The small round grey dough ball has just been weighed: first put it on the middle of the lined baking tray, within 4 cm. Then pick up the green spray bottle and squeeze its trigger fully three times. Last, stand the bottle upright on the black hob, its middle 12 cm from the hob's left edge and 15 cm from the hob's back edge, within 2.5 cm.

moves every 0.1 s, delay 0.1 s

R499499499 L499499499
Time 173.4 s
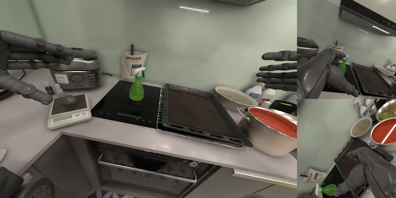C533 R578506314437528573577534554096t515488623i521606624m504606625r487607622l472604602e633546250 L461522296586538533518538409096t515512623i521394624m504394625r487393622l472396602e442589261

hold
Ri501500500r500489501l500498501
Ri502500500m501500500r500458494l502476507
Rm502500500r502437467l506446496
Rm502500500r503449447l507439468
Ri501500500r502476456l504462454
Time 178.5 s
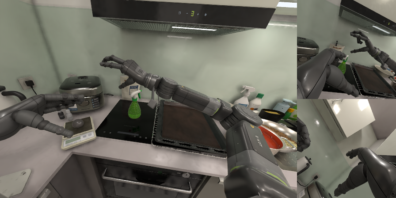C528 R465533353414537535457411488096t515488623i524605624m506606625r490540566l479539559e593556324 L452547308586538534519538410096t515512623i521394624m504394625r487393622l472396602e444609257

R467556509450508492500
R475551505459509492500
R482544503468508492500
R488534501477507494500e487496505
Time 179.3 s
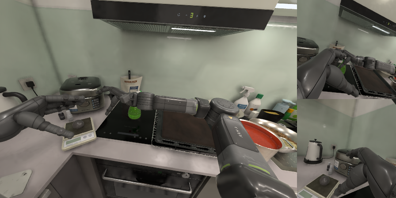C527 R451565356424565503451439563096t515488623i524605624m506606625r490540566l479539559e578554332 L452547309586538534519538410096t515512623i521394624m504394625r487393622l472396602e444610257

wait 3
R500498498
R500497497
hold
hold
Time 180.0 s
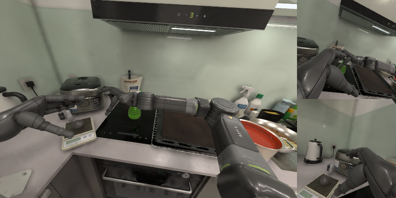C527 R451564356424565504451439562096t515488623i524605624m506606625r490540566l479539559e577553331 L452547309586538534519538410096t515512623i521394624m504394625r487393622l472396602e444610257

hold
R493503499497502499500t500502501i500495501m500498500 L504493492502500501500e491501500
R486508499494504498500t500507501i500489501m500492500 L508486485503500502500e482501498
R477515500490506497500t500511501i500486501m500488500 L512478478504500503500e473498497
R473518500487508496500t500512501i500489500m500488500 L514473474505500503500e469493496
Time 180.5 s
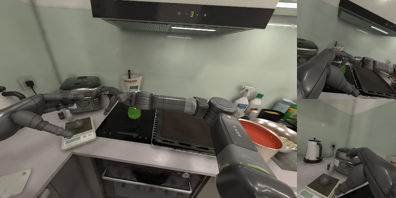C528 R449565355425566503452442566096t515490624i524600625m506604625r490540566l479539559e575553332 L453545306586538535519540410096t515512623i521394624m504394625r487393622l472396602e441610256

R469523501484509495500t500511500i500496500m500489500 L516473473505500503500e465491494
R466524501483510495500t500505500i500497500m500495500 L516476474505500503500e464489494
R465525502483511495500t500501500i500499500m500499500 L513481479504501502500e468489493
R465526501483511494500t500508500i500494500m500496500r500500499l500501499 L509485484503501502500e474490494
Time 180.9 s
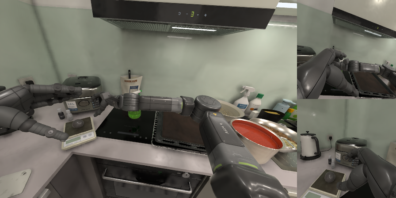C527 R438574356428570497457459581071t515504624i524590626m506590625r490540566l479539559e562554336 L459535297584540538517546413096t515512623i521394624m504394625r487393622l472396602e428606255

R469523501485509495500t500502500i500499500m500499500r500499500l500501500 L504491491502500501500e484493496
R471521501487508495500t500508500i500497500m500496500r500500499 Le493499498
R478515501491506497500t500497500i500502500m500501500r500500501l500500501
R484510501493505497500 L497500500
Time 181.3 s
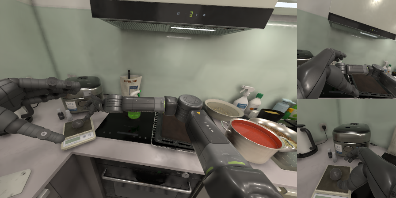C527 R425583357432573491466480592064t515508625i524586626m506588625r490540566l479540559e544555337 L461531293583540539516549415096t515512623i521394624m504394625r487393622l472396602e420603253

R490505500
R494501499
Rr500500499
hold
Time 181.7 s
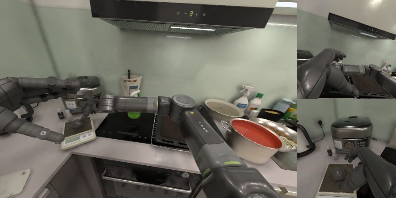C527 R421586357434574489470487594068t515505625i524588626m506588625r490540567l479539560e539555337 L461531293583540539516550415096t515512623i521394624m504394625r487393622l472396602e420603253

R498499500500500500500
R496503501t500501500m500499500 L498497500e496496500
R491509502t500502500r500500499l500500499 L501490502e487488500
R487516502t500501500r500500501l501500500 L505480504e478477500
R486519501t500502500i500499500m500499500r500500499l500500499 L510472505e473468500
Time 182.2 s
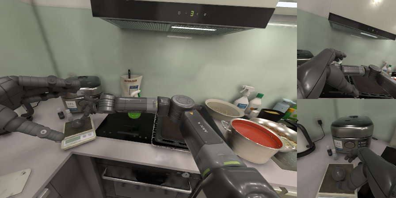C528 R421588358434574489470487594067t515506625i524588626m506588625r490540566l478539560e539556336 L462530293583540539516549414096t515512623i521394624m504394625r487393622l472396602e419602253

R486522499m500499500r500500501l500500501 L513469504e473465500
R485523497t500502500r500500499l500500499 L512470504e477465500
R487521497t500501500i500499500r500500501l500500501 L509475504e483471500
R489516497 L506480504e488477500
